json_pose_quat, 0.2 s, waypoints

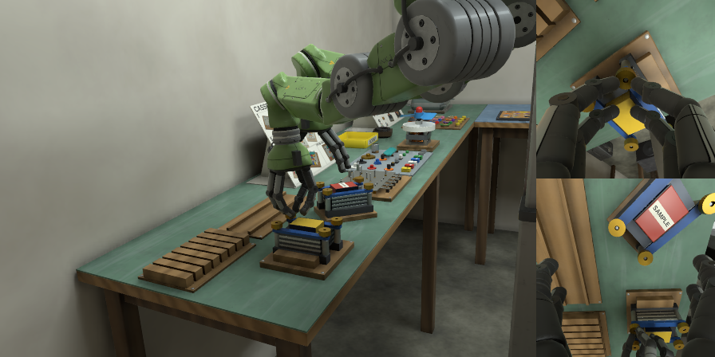R 416 -198 150, 0 0 -100, -100 0 0, 126, tips 18 -80 143, 18 80 143, -18 80 143, -18 -80 143. L 383 -10 101, -8 5 -100, -58 -82 0, 11, tips 18 13 147, 18 -14 147, -18 -14 146, -18 14 147. Base. Camera -89 858 464, 50 -82 -28, -86 -50 -7
{"right": {"position": [0.416, -0.198, 0.150], "rotation": [0.002, 0.708, -0.706, -0.001], "gripper": 0.126, "thumb": [0.018, -0.080, 0.143], "index": [0.018, 0.080, 0.143], "middle": [-0.018, 0.080, 0.143], "ring": [-0.018, -0.080, 0.143]}, "left": {"position": [0.383, -0.010, 0.101], "rotation": [0.014, -0.952, 0.303, 0.046], "gripper": 0.011, "thumb": [0.018, 0.013, 0.147], "index": [0.018, -0.014, 0.147], "middle": [-0.018, -0.014, 0.146], "ring": [-0.018, 0.014, 0.147]}, "base": [0.000, 0.000, 0.000]}

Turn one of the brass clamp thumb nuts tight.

{"right": {"rotation": [-0.001, 0.711, -0.703, 0.001], "gripper": 0.125, "index": [0.018, 0.080, 0.144], "middle": [-0.018, 0.079, 0.144], "ring": [-0.018, -0.079, 0.144]}, "left": {"position": [0.382, -0.012, 0.099], "rotation": [0.012, -0.966, 0.253, 0.047], "gripper": 0.007, "thumb": [0.018, 0.011, 0.146], "index": [0.018, -0.014, 0.146], "middle": [-0.018, -0.008, 0.146], "ring": [-0.018, 0.006, 0.147]}}
